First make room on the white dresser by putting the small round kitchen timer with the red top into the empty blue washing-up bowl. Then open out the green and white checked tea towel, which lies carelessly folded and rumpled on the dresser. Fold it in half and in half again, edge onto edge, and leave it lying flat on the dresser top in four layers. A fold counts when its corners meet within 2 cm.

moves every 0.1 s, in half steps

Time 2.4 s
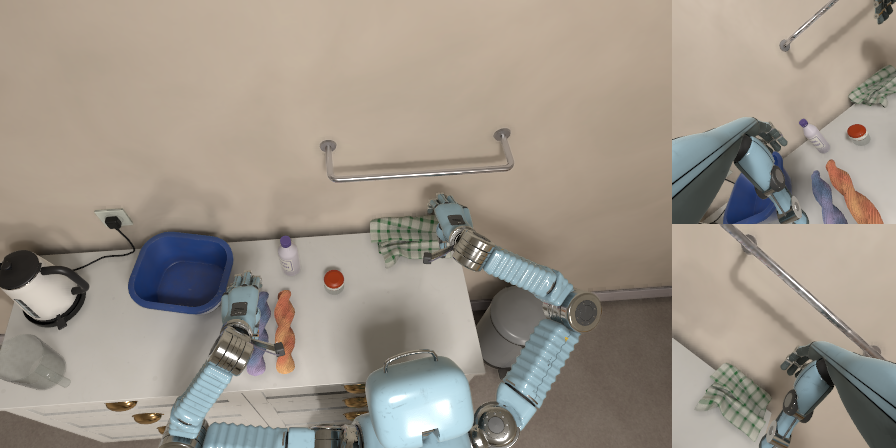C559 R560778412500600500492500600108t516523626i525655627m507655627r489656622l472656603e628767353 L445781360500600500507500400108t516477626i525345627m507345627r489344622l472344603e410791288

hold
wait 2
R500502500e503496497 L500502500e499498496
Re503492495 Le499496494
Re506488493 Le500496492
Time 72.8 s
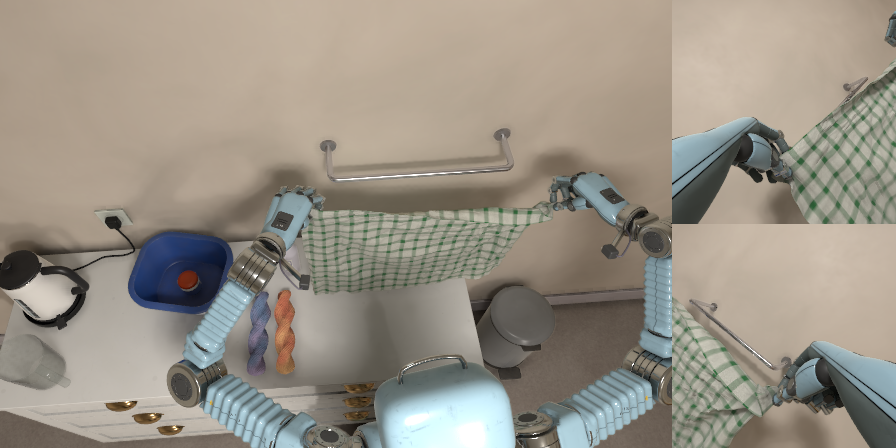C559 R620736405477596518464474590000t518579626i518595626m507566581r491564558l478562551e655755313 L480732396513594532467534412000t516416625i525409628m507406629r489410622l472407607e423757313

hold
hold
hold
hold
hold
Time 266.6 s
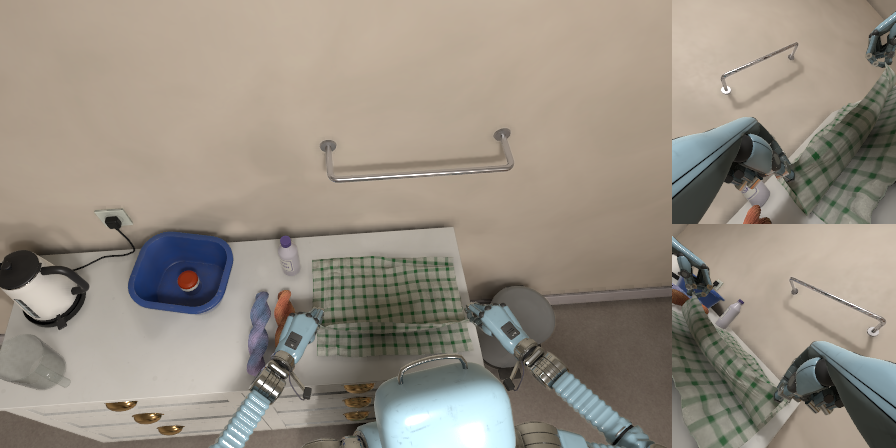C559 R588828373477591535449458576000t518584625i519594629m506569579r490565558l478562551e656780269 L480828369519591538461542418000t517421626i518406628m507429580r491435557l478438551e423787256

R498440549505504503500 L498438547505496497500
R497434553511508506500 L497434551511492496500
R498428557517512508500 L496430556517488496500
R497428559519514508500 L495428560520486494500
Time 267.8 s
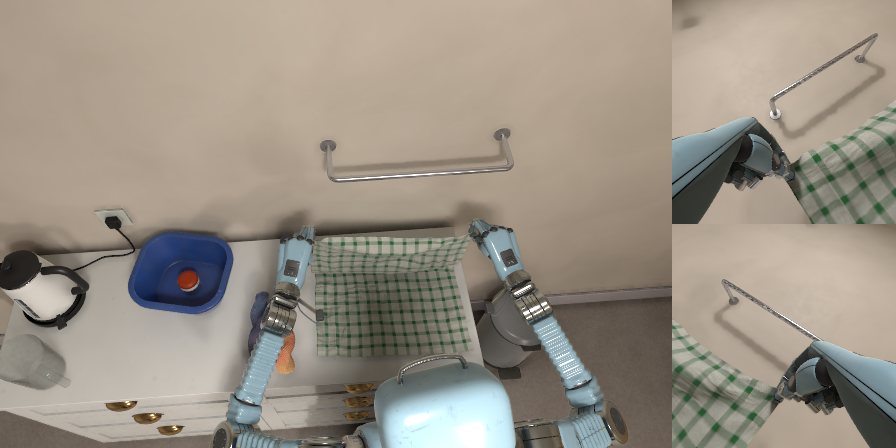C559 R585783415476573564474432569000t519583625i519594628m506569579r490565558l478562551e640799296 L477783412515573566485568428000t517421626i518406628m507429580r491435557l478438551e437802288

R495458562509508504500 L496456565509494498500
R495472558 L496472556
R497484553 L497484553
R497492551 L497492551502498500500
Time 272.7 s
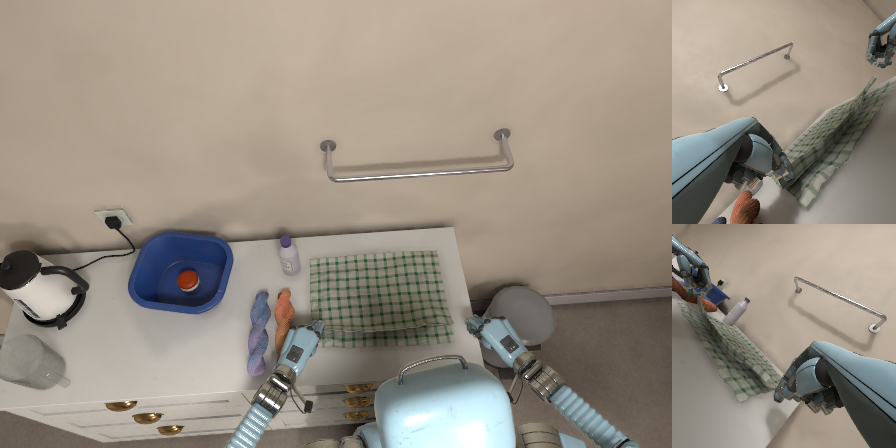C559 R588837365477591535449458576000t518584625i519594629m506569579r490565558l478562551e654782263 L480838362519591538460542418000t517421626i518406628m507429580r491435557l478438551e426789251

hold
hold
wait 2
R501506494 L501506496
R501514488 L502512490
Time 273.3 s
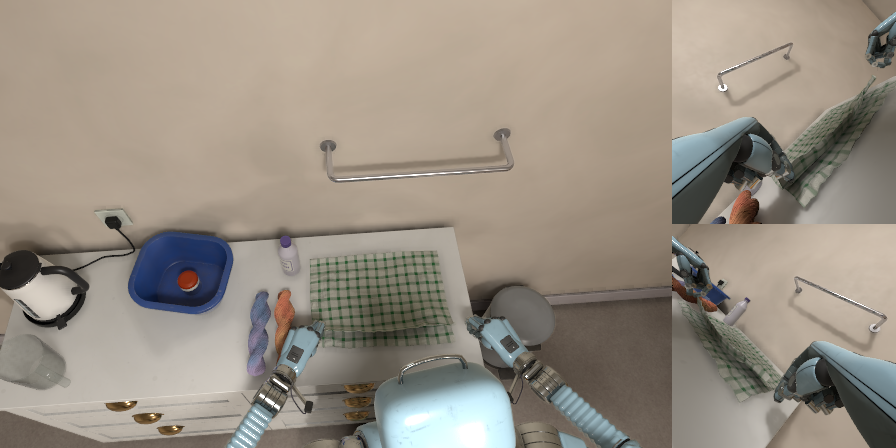C559 R588838365477591534449459576000t518584625i519594629m506569579r490565558l478562551e654782263 L480838361519591537460542418000t517421626i518406628m507429580r491435557l478438551e426789250

R501520484 L503518486
R501520484 L503520486
R501522484 L503522486
R502522482 L503522486
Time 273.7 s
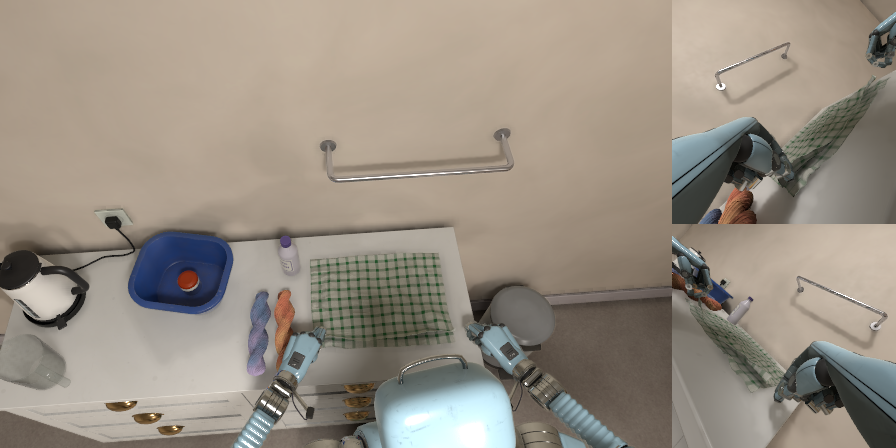C559 R589842361477591535449458576000t518584625i519594629m506569579r490565558l478562551e652784261 L481843358519591537460542418000t517421626i518406628m507429580r491435557l478438551e428791248

R501520484 L505518487
R501516488 L503514488
R501508494 L501508494
hold
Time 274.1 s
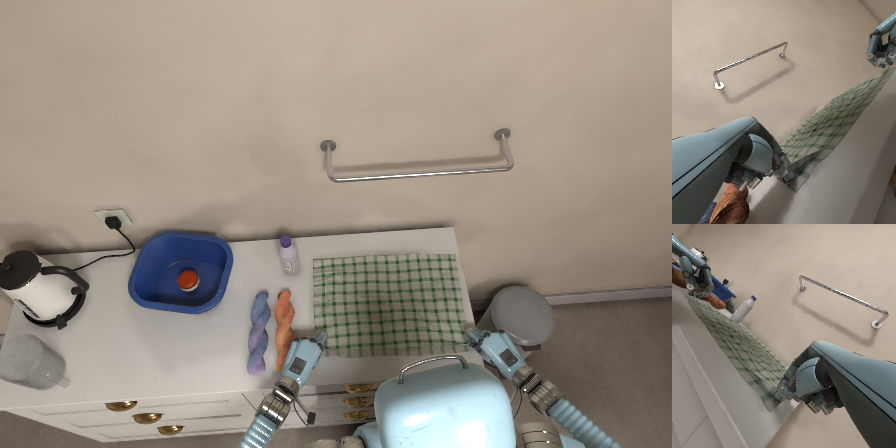C559 R589846359477591535449459576000t518584625i519594629m506569579r490565558l478562551e651785259 L482846356519591537460542418000t517421626i518406628m507429580r491435557l478438551e429792247

hold
L500500500
Rt500517492i504477490m501499497 Lt500483493m500501497
R500500498498500500500t499509496i502486494r500500502l501500502 L500500500496498501500t500489496i502511495r499500502l501500502
R498498498495500497500t498494501i499506498m501500500r500500505l501500504 L500500498493498503500t499502500i499494499m500502500r500501505l501501507
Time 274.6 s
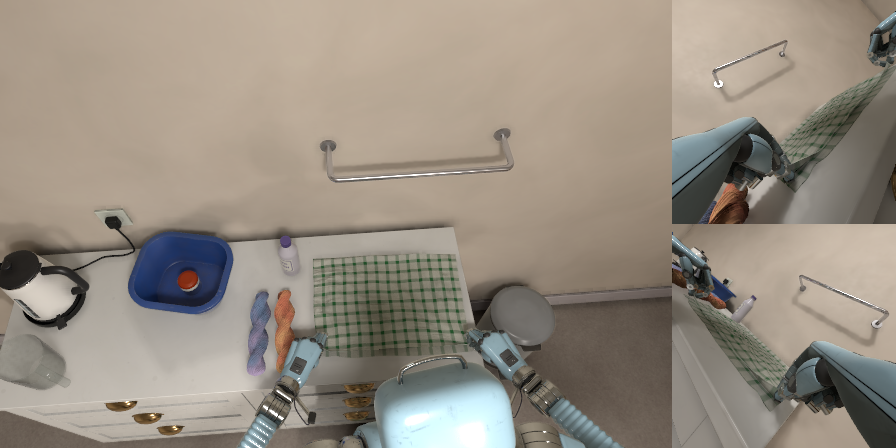C559 R589846359477592533449460576000t518583625i518594629m506568579r491564559l478562552e652784259 L482846356518592536461540417000t517421626i518405628m506429580r490435559l479438552e429792247

R498498498489502494500t498483502i498519499m501501502r500497510l502497508 L500500498489498506500t499510500i498481499m501502501r500502511
R498498498488504491500i498521499m501502502r500499511l501499509 L498498498486498507500t499515500i498479499r500501506l501501509
R500498498488502491500i498516499 L498498498486498507500t498516501m501500501r500500503
R500498498488502491500t498491500i499506499r500500503 L498498498486496507500t498512501i499495500r500500503l501501504
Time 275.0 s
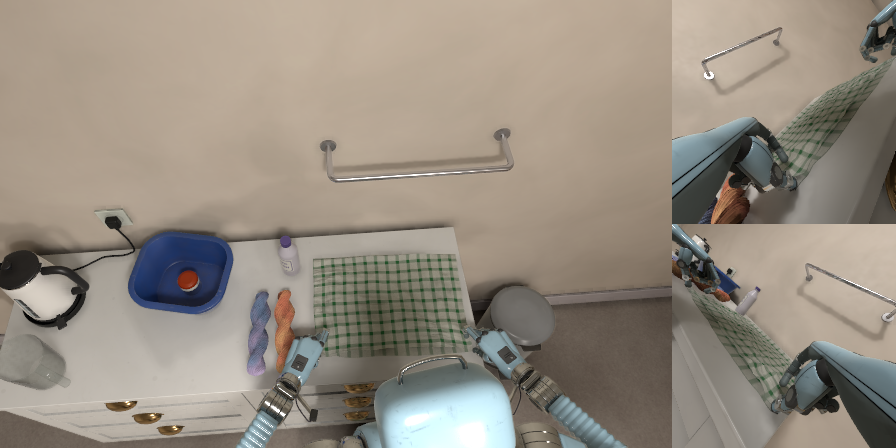C559 R589846358484595525448470580008t517567627i516616627m507568581r491563570l479561562e652783259 L481846355513596527460529413012t516435627i516384627m507431581r491437567l479439562e428791247

R500498498489502494500i500501500r500500502l501500502 L500498498489496506500t500501501i500500501l501500502
R498498498491502494500t499496501i500499500l501500501 L500498498491498504500t500499500
Rt500501499 L500500498r500500503
Rt501505498i500499500 Lt500498498
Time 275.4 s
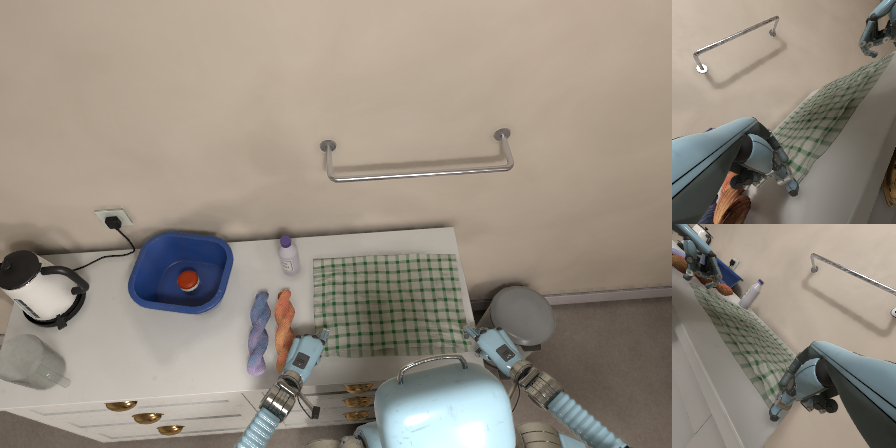C559 R589846357488597520449476582016t516561628i516615627m507570582r491563572l479561563e653782260 L481846355510597522461524411015t517439628i516385628m507429582r491437570l479439563e428791248

Rt500503498
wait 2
Rt499501500
Rm500499500
R500502500
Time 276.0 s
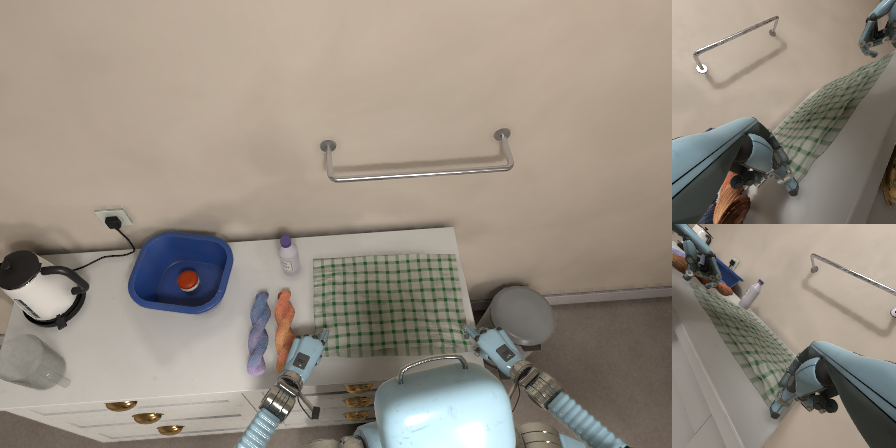C559 R589846357488597520449476582013t517563627i516615627m507570582r491563572l479561563e653782260 L481846355510597522461524411016t517439627i516385628m507429582r491437571l479439563e428791248

hold
hold
hold
R498498500496502499500 L500498498496500501500
R499498496493502496500 L501500496491498502500
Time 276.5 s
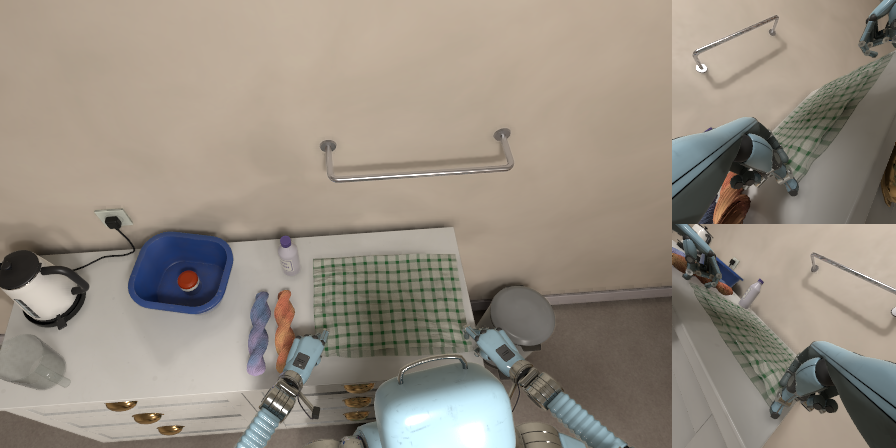C559 R589846357488597519449477583013t517563627i516615627m507570582r491563572l479561563e653783260 L481846354509597520461522411016t517439627i516385628m507429582r491437571l479439563e427790248

R499500494486504491500 L501500494487496505500
R500502490480506487500 L502498490480494508500
R500500490480506489500 L502500490479494510500
R500500490484504490500 L502500492482496508500
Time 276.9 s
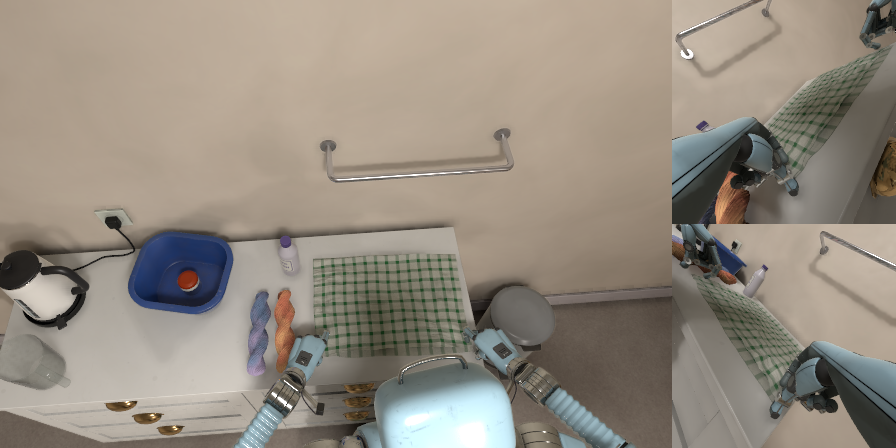C559 R589846355496600507451492587013t517563627i516615627m507570582r491563572l479561563e653782262 L481846352503600508464509407016t517439627i516385628m507429582r491437571l479439563e427791250

R501500488491502494500 L501500488489498504500
R501500484 L500500484
R502500480 L500502480
R502500480 L500500480
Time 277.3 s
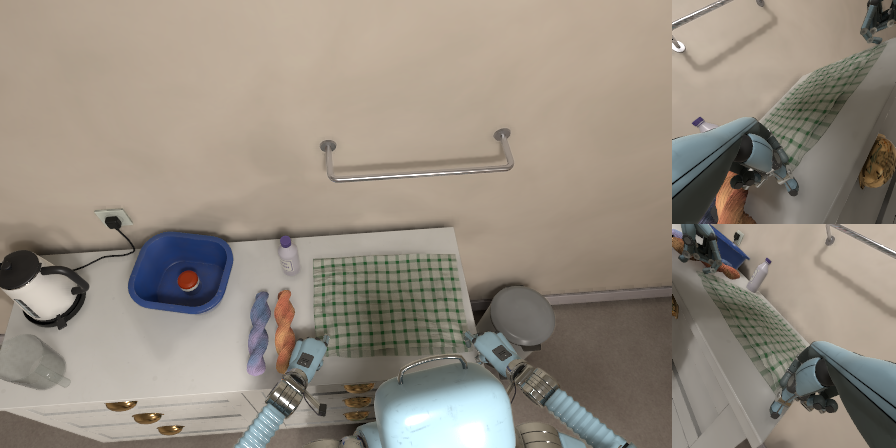C559 R590846351498600503452497588013t517563627i516615627m507570582r491563572l479561563e654781260 L481846348502600503465503407016t517439627i516385628m507429582r491437571l479439563e427790250

R504488482 L500488482
R503474484 L498474483
R505462487 L497462487
R504456491 L496456489
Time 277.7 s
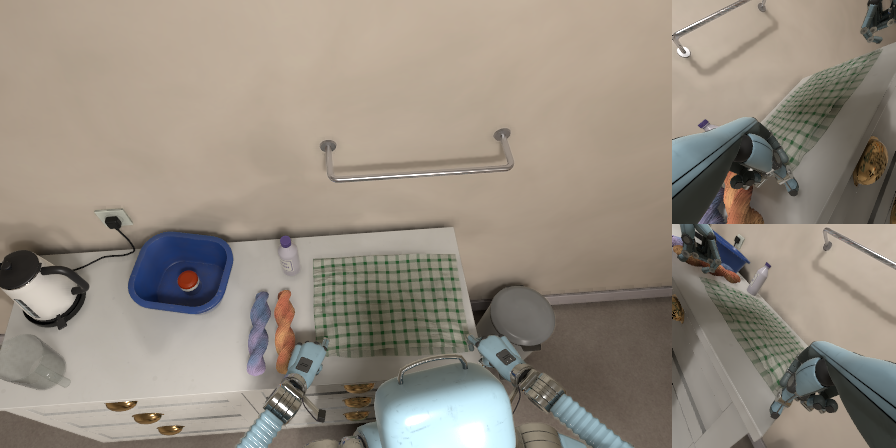C559 R591841348498600503452496587013t517563627i516615627m507570582r491563572l479561563e655776257 L481841345502600503465504407016t517439627i516385628m507429582r491437571l479439563e425786246

R506462493 L495460493
R503472495498500500500 L497472493
R501486496 L499486496
R500496500
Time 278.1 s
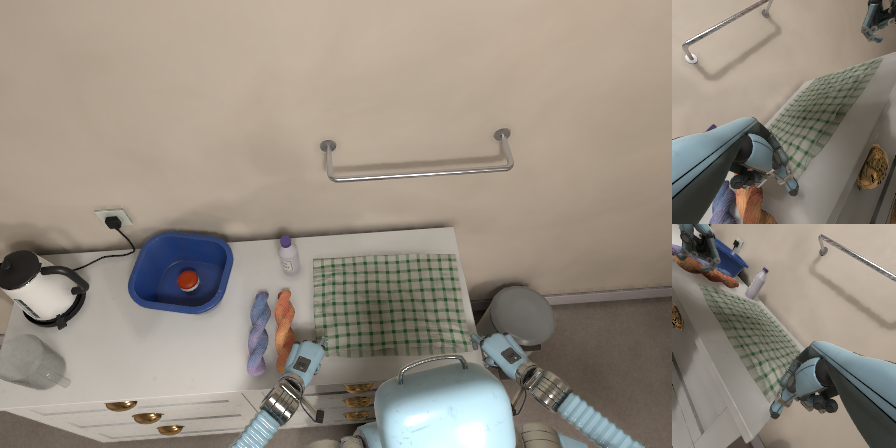C559 R591835347498600502452497588013t517563627i516615627m507570582r491563572l479561563e657771257 L480835343502600503464504407016t517439627i516385628m507429582r491437571l479439563e423781246

hold
hold
R498494510500496500500t499504499i500495500 L511494505500504502500t499496499i500505500
R497488524500492500500 L527488508500508502500
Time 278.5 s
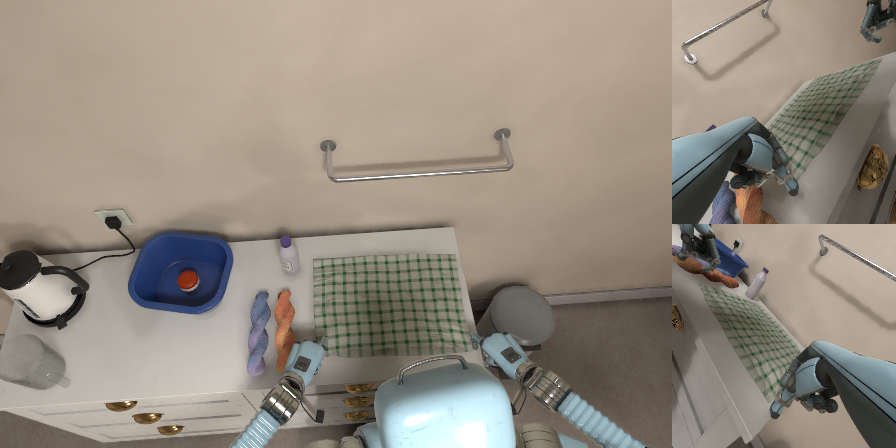C559 R591834347498600502451497587012t517563627i516614627m507570582r491563572l479561563e658770258 L481834344501600503463503407015t517439627i516386628m507429582r491437571l479439563e423782247

R496480548498488500500t499505499 L552478515498514502500t499496499
R492472566498482500500t499502500i500498500m500499499r500500499l501500499 L572470518498522500500t499495499
R492466572498480498500t499502500i500497500m500498496r500500497l501500497 L575468521498524502500t499499500i500502500m500502499l501500499e503530580
R492466572498480498500i500500501m500499500r499500500l501500500 L575468521498522502500t499498500i500503499m500502497r500500497l501500497e551586558
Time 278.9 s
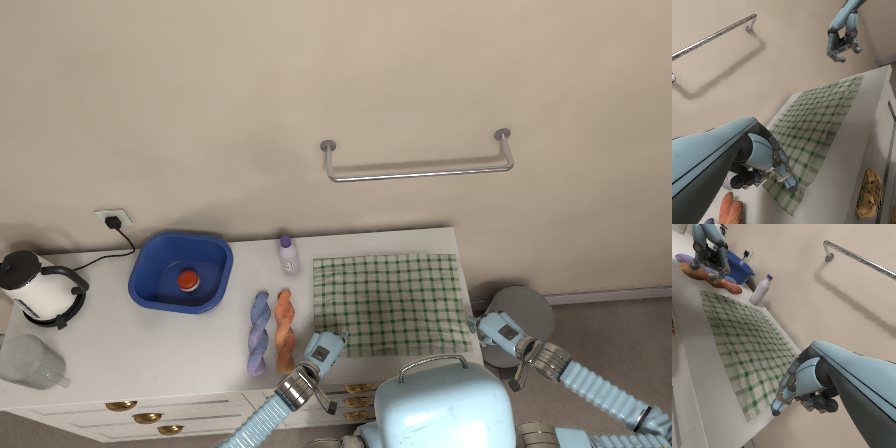C559 R590829360499600501440499580007t517566627i516610627m507570581r491563571l480561562e662761278 L495829347500600501451501413009t517435627i516390628m507429582r491437571l479439563e422787261

R492468574498480500500t500501499i500501500 L582468520498524500500i500501500m500502499r499500500l501500500e580610556
R494468583498478500500i500501500r500500502 L592468518498528500500t499497499i500502499m500502497r499500498l500500498e565576586
R493472589500478500500t500501500 L600470520498532502500i500501500m500501496r500500497l500500497e543538612
R489474586500478500500 L602474522498532500500r500500496l501500496e542520616
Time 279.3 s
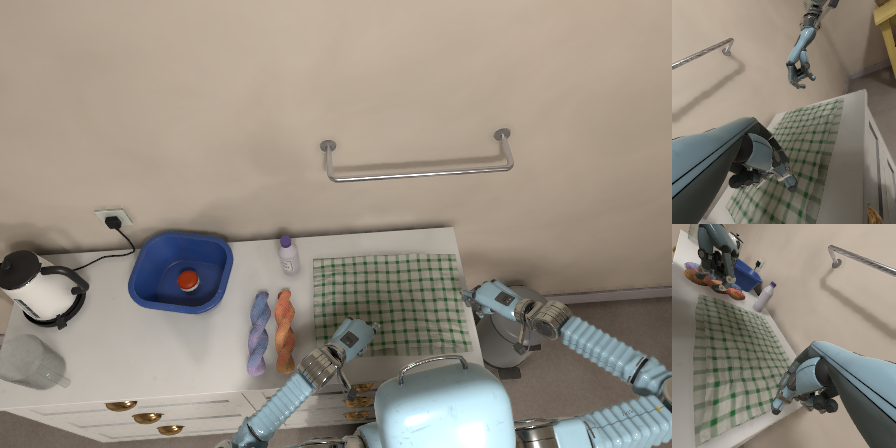C559 R588823378501600499428501570006t517567626i516610627m507570581r491563572l480561563e660753298 L514822352499600500434499425006t517434626i516392627m507430580r490437569l479439560e436804279

R487480577500478500500 L602480518498532498500t499498500i500498501m500501501r500500503l501500502e548514609
R488484573502478500500 L603486516500532498500r500500503l501500502
R490486576502480500500m499500500 L605488517500532498500i500498500
R489488577502480500500 L605490517500532498500r500499501l501500501
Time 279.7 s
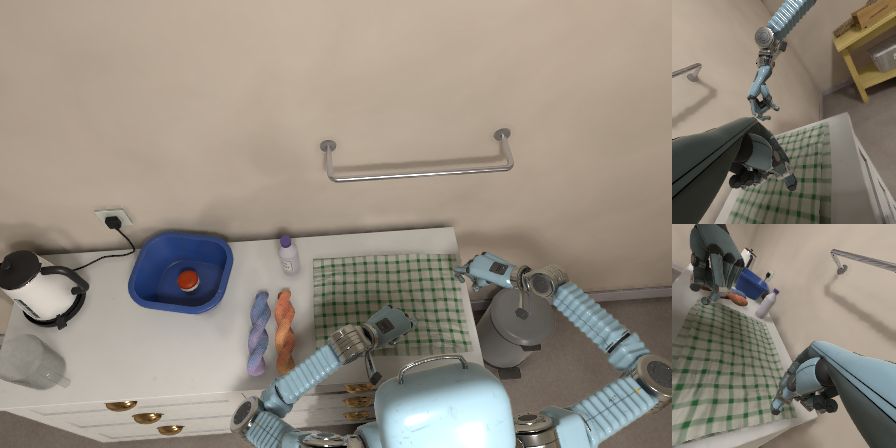C559 R586819395501600499418501557006t517567627i516610627m506570581r491563572l480561563e654764312 L537819356499600499418499443006t517433627i516390628m507431581r491438570l479439561e448806302

R490490576502480500500 L605490517500530498500
R490490576502480500500 L605490517500530498500
R492490576500480498500 L605490515500532498500
R491492578500480498500 L605492517500530498500m499500501
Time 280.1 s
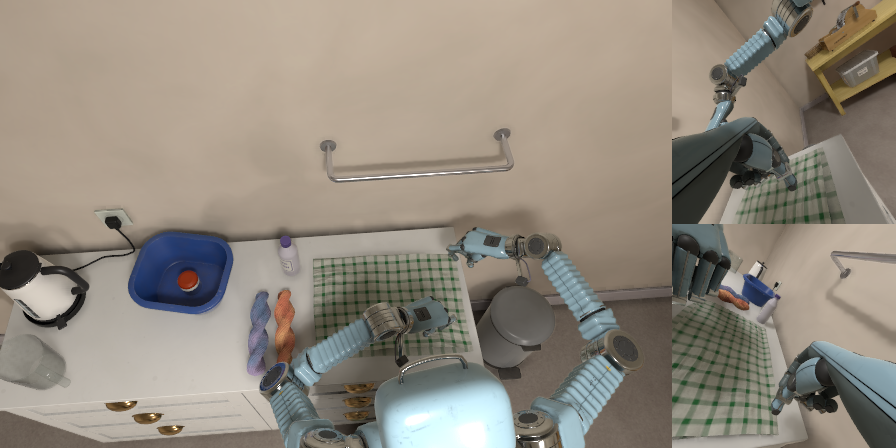C559 R584817411500600499410500543006t517567627i516610627m506570581r491563572l480561563e641769329 L561817359499600500406499465006t517433627i516390627m507431581r491437571l480439562e464803320

R492492576502482498500 L601492516500528498500e584478555
R493492570502484498500t499501500m501499500 L595492515500528498500
R494492556500486498500 L579492513501522496500
R496496538500490498500 L553496512501514496500
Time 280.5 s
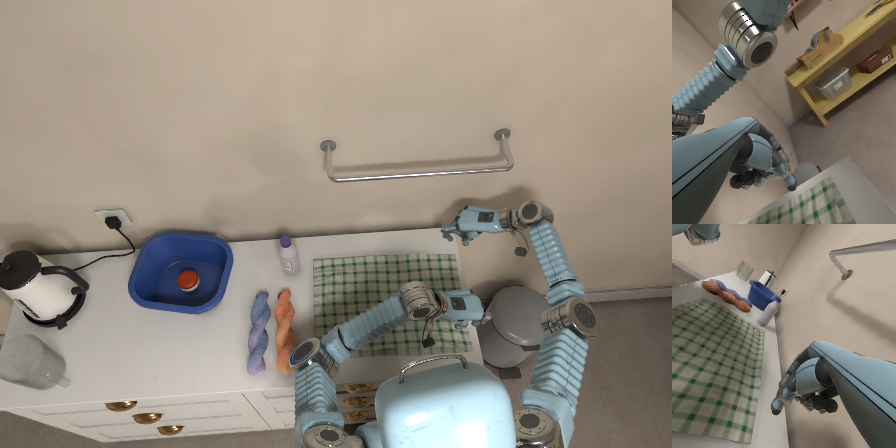C559 R582815426500600499405500530006t517568627i516610627m506569581r491563572l480561563e621766346 L581815362498600500401498486006t517433627i517390627m506430581r491437571l480439562e481797332

R497498522500496498500 L527498506500508498500e517482518
L509498504
hold
hold
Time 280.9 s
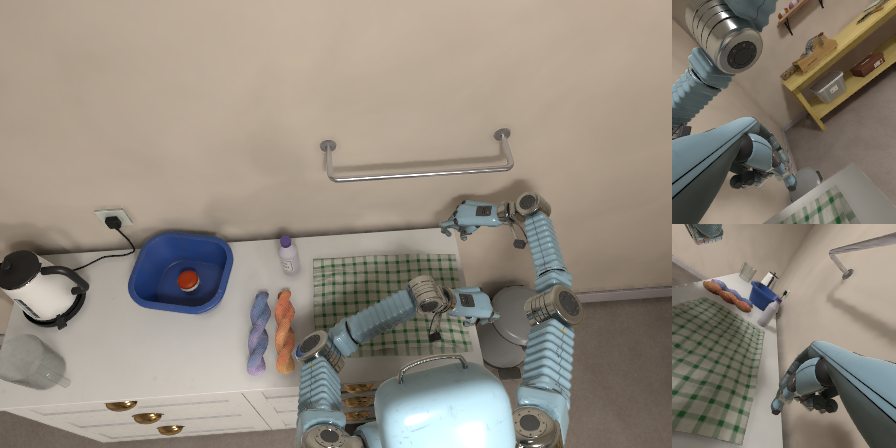C559 R581815429500600499404500528006t517568627i516610627m507569581r491563572l480561563e615763350 L585815363499600500401499490006t517433627i517390627m506430581r491437571l480439562e484794334

Rt500500499
L500500500m501501500
hold
R500508500e498512502 L500508500e496506501
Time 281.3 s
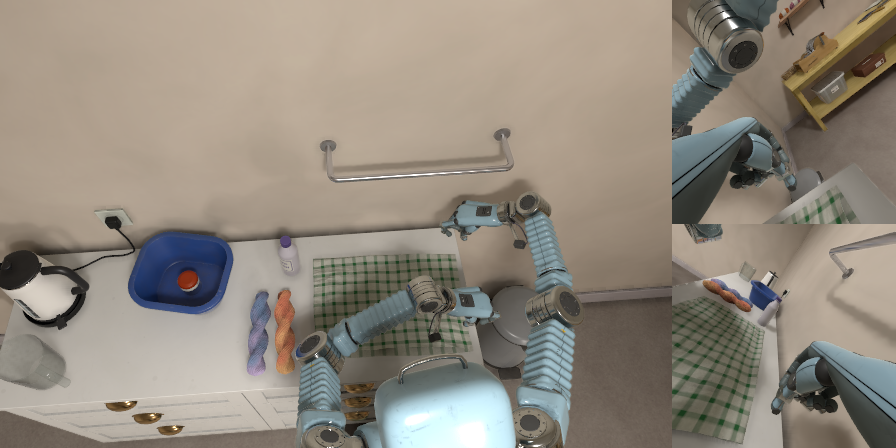C559 R581815429501600500404501528006t518568626i516610627m507569581r491563572l480561563e616763350 L585815363499600500401499489006t517433627i516390627m507431581r491437571l480439562e484794334

R500522500m499500500e496536501 L498522500e492518507
R498540500e498558502 L498538500498500500500e492532508
R500550500e498564502 L500550500e492540507
R500548500e498560502 L500548500e494540507
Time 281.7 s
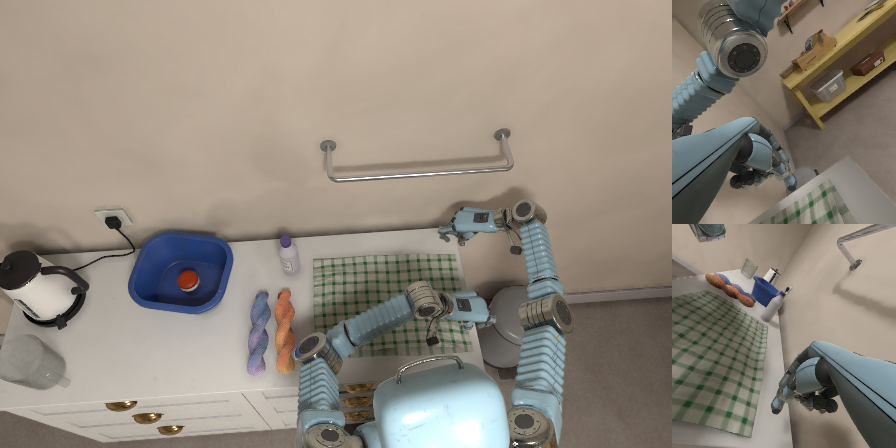C559 R582825429500600499404501528005t518568626i516610627m506570581r491563572l480561563e615774350 L585824363499600499401499489006t517433627i516390627m507431581r491437571l480439562e482800335

R500540500500500500500t499499500e500554502 L500540500e494540507
R500540498e504554501 L500538500t500500499m499500500e496540507
R500538500t499500500m501499500e504554501 L500538500e496538509
R498536500e504556501 L500538500e494538511
